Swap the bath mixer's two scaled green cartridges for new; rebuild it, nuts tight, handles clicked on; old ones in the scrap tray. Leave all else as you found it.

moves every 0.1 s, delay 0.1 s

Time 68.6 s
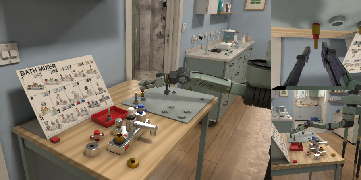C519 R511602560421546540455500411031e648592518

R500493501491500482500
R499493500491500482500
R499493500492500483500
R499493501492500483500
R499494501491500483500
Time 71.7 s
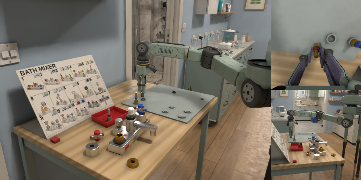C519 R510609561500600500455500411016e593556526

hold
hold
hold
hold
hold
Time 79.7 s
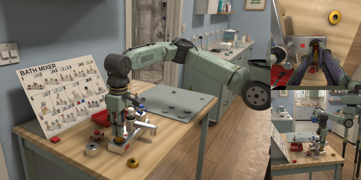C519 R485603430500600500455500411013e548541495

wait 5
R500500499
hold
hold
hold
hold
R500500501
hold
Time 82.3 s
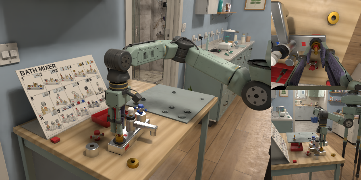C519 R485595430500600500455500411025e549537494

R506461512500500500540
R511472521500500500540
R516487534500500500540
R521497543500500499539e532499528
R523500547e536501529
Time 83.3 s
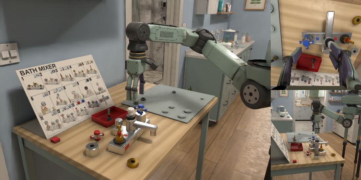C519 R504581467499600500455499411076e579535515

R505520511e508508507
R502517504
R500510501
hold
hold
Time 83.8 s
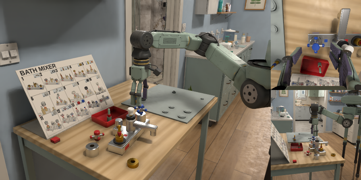C519 R505588470500600500455500411076e581538517

hold
R500512500
R500524500500500500487
R500525500
R500518500
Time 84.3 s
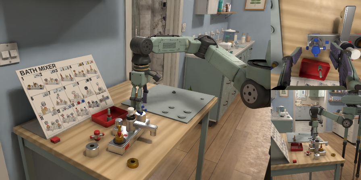C519 R505597470500600500455500411070e581542519

R500510500
hold
R500500500
R500500500500500500460
R500500500500500500460
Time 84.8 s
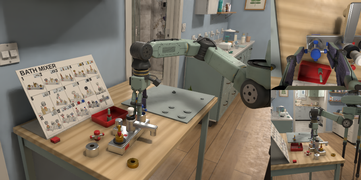C519 R505599470500600500455500411060e581543519

R500500500500500500460
R500500500500500500490
R500500500500500500490
R500500500500500500490
hold
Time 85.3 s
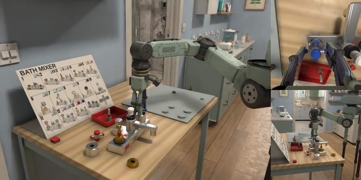C519 R505599470500600500455500411056e581543519

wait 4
R500495500
R500489500
R501479499500501500500e503487497
R504474498500503500500e504484496
R516478492500508500500e511485499
R528489485500512500500e518487502
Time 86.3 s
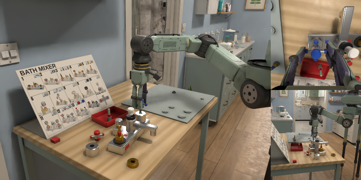C519 R508589469500600500450500414056e583537518

R537500481500515500500e521493504
R539510480499517499500e517510509
R536522482499518499500e514515510
R530532485500518499500
R523540489500518499500
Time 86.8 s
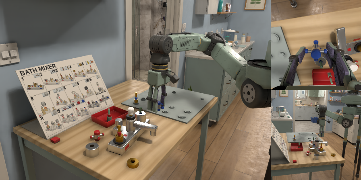C519 R526595460500600501427500432056e592539521

R514542493499516500500
R507539496499514500500
R503530498500511500500
R501521499500508500500e498504501
R500513500500505501500
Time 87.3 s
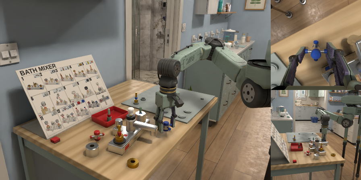C519 R531615457501600500412501453056e592544523

R500506500
R501502500500501500500
hold
R500500500
R500500500500500500515
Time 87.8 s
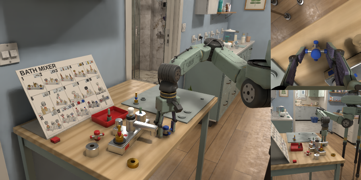C519 R531617457500600500410500456056e592545523

R500500500500500500511
hold
hold
R500498500
R500488500
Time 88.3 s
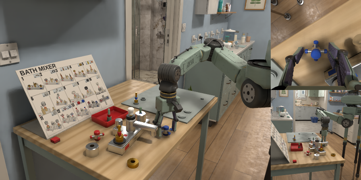C519 R531617457500600500410500456067e592545523

R500477500
R499469501500504500500
R497465502500509500497
R492465504500513500500e499493497
R487468506500516500500e495497498
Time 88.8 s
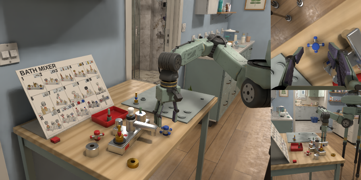C519 R531602457500600500406500465065e594539522

R480475510500517500500
R474480513500518500500
R470487515500517499500
R468492516500517500500
R469496516500516501500e482508497
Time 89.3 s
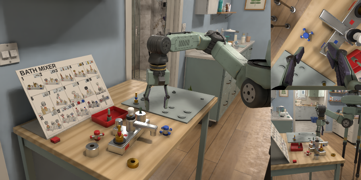C519 R516590465500600500400500500064e588535519

R471499515500515501500e481513498
R477503511500512500500e486508498
R485504507501508500500
R493502504501504501500
hold
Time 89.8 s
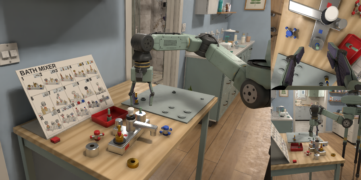C519 R505591470501600500402501519064e581539518

hold
hold
R500510500
R500521500
R500529500
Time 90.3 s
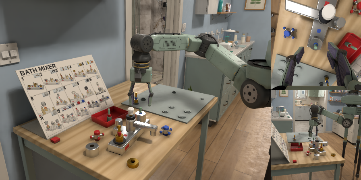C519 R505595470500600500402500519064e581541519

R500528500500500500488
R500523499
R500515499
R500507500
hold
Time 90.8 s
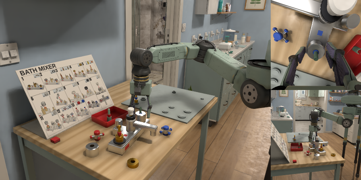C519 R505606470500600500402500519052e580547520

R500500500
R500500500500500500460
R500500500500500500460
R500500500500500500460
R500500500500500500460
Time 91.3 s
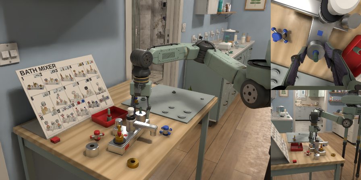C519 R505606470500600500402500519046e580547520

R500500500500500500490
R500500500500500500490
R500500500500500500490
hold
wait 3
R500488500e501491498
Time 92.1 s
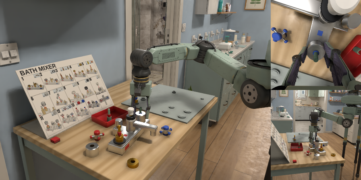C519 R505606470500600500402500519045e580547520

R500474500e502484496
R500463500e502482495
R501460502e502483495
R502467510500503500500e507486498
R505479520500506499500e513491501
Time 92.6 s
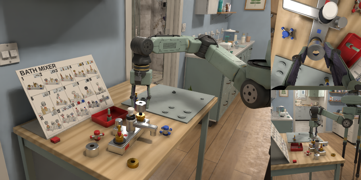C519 R505589471499600500402499520045e583538518

R508494533500508499500e520499506
R509507541500509500500e525506510
R509521541500510500500e524511511
R508533535500510500500
R505541524500510500500
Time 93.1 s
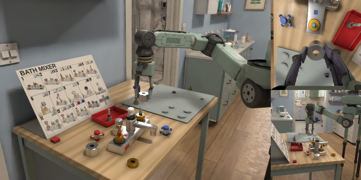C519 R509592490500600500407500536045e594542523

R503544515501510500500
R502539507501509500500
R501532503500507501500e502512503
R500521501500504501500
R500513500500502500500
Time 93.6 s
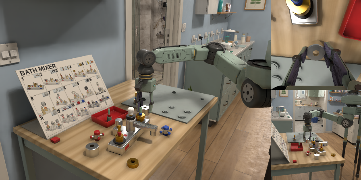C519 R511614496500600500414500551045e596551525

R500506499500501500500
hold
hold
R500500500500500500514
R500500500500500500511
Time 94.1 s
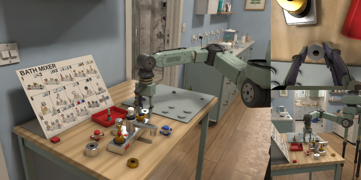C519 R511615496500600500414500552045e596551526

hold
hold
R500498500
R500486500
R500472499
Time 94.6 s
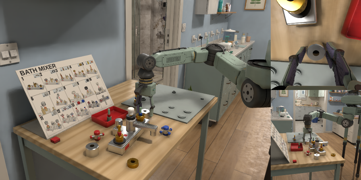C519 R511614496500600500414500552056e596550525

R499459494e497478494
R497454487500499500500e494475492
R494459474500498500500e486478490
R492471462500498499500e479482489
R490483456500498499500e474486488
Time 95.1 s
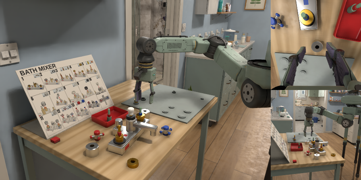C519 R509593487499600500413499550056e591539521

R490493458500498500500e475493490
R493500469e480497492
R496503480499499500500e487499495
R498503490
hold
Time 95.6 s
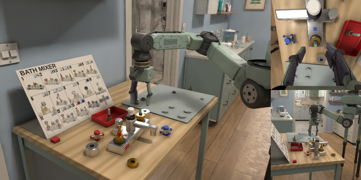C519 R505591470500600500412500548056e582537517

R500501500500500500500
hold
R500501500
R500509500
R499519501
R499526501
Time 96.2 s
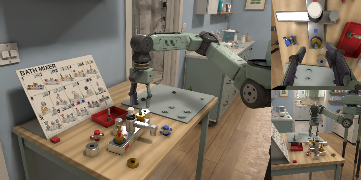C519 R505594470500600500412500548056e582539518

R500527500500500500488
R500521500
R500514500e500504501
R501507500
hold
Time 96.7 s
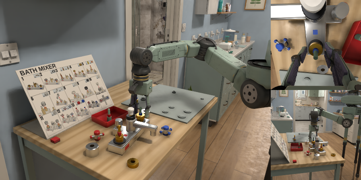C519 R505605470500600500412500548044e581543519

R500500500
R500500500500500500460
R500500500500500500460
R500500500500500500460
R500500500500500500461
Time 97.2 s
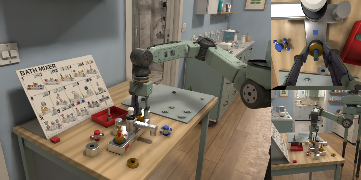C519 R505605470500600500412500548037e581543519

hold
hold
hold
hold
R500500500500478500500
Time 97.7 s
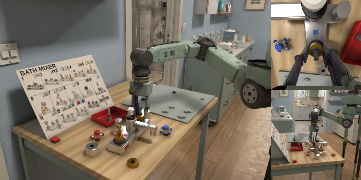C519 R505605470500600500410500544037e581543519

R500500500500456500500e497511502
R500500500500449500500
R500500501500448500500e498511502
R499500501500448500500
R499500501500448500500
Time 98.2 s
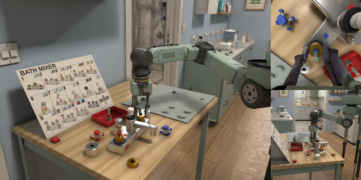C519 R505605470500600500413500450037e580550521

R499500500500448500500e497510501
R499500500500448500500
R499500500500449500500
R499500501500449500500e497509500
R499500501500448500500
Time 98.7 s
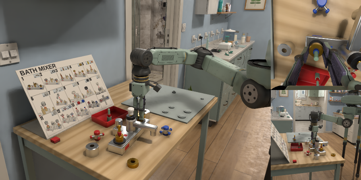C519 R505605471500600500494500400037e579556521

R499500500500449500500e498506500
R499500500500448500500
R499500500500448500500
R499499500500447500500e498507500
R499499500500447500500e502491500
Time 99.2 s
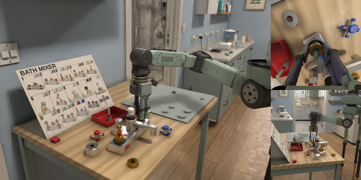C519 R505605470500600500580500440037e578560521

R499499500500448500500e501489499
R499499500500448500500
R499499500500449500500e500505501
R499499500500448500500
R499499500500449500500e501495500
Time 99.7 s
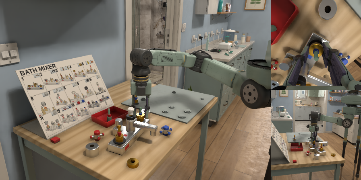C519 R505605470500600500594500533037e578560521

R499499500500448500500e503488500
R499499500500448500500
R499499500500447500500e499503500
R500499500500448500500
R500499500500448501500e499506500
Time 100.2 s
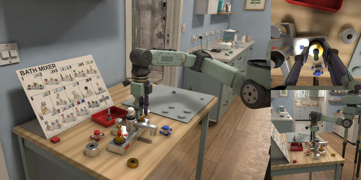C519 R505605470500600500523500597037e578560521

R500499500500448501500
R500499500500453500500
R500499500500471500500e499504500
R499499500500489500500
hold
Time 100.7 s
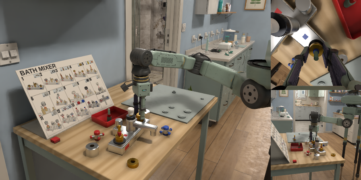C519 R505605470500600500468500595037e577563521

hold
R500499500500502501514
R500499500500506501509
R499500500500517500500
R499500500500530500500e502483499
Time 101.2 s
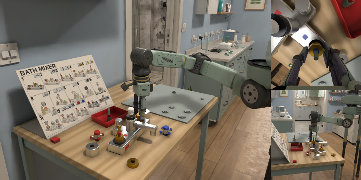C519 R505605470500600500480500598046e577562521

R500500500500541500500e507472500
R501500500500548500500e505478499
R500500500499550500500
R499500500499551500500e504490500
R499500501500550500500
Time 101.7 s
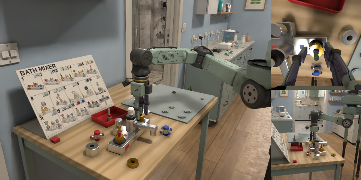C519 R504605470500600500564500577046e579552521

R500500501500550500500e503489499
R500500500500551500500
R500500500500551500500
R500500500500550500500
R501500501500551500500
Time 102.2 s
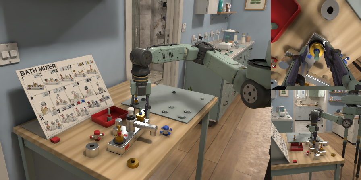C519 R504605470500600500600500491046e580548520

R501500501500552500500e502490498
R500500500500552500500
R500500500500552500500e503486497
R500500500500551500500
R500499500500550500500e502486496
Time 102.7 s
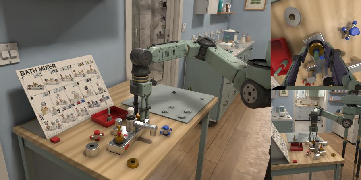C519 R505605471500600500547500412046e581541519

R500500500500550500500e502492498
R501500500500551500500e500503501
R500500500500552500500e500507503
R500500500500551500500
R500500500500551500500e501499500
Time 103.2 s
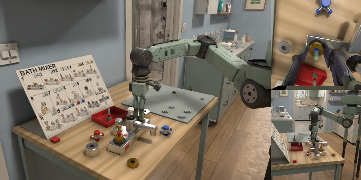C519 R505605471500600500453500412046e581540518

R500500499500550500500e501502501
R500500500500549500500
R500500500500538500500
R501500500500523501482e501501501
hold
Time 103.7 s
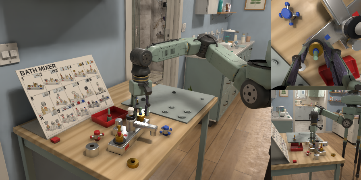C519 R505605471500600500405500469044e582540518

R500500500500498500500
R500500500500484500500
R500500500500470500500
R500500500500458500500e498512503
R500500500500451499500
